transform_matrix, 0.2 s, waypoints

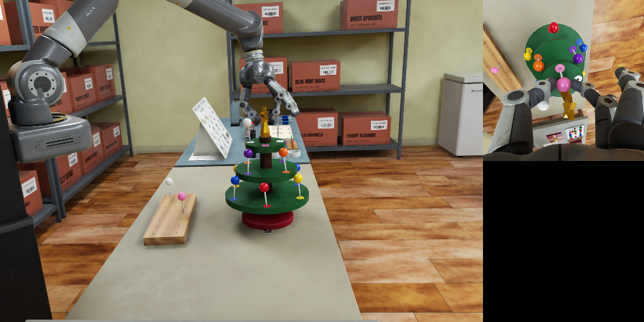R 638 -281 333, -3 -22 -98, 55 -82 17, 24, tips 0 -24 176, 30 100 173, 0 23 178, -30 100 174. Base. Camera -308 -1205 580, 65 71 -28, 73 -68 -4
matrix: 0.837 0.546 -0.026 0.638 0.528 -0.821 -0.216 -0.281 -0.139 0.168 -0.976 0.333; gripper: 0.024; thumb: 0.000 -0.024 0.176; index: 0.030 0.100 0.173; middle: 0.000 0.023 0.178; ring: -0.030 0.100 0.174
base: 0.000 0.000 0.000

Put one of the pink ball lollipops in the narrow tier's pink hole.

matrix: 0.836 0.547 -0.034 0.639 0.528 -0.820 -0.222 -0.281 -0.149 0.168 -0.974 0.333; gripper: 0.009; thumb: 0.000 -0.021 0.175; middle: 0.000 0.017 0.176
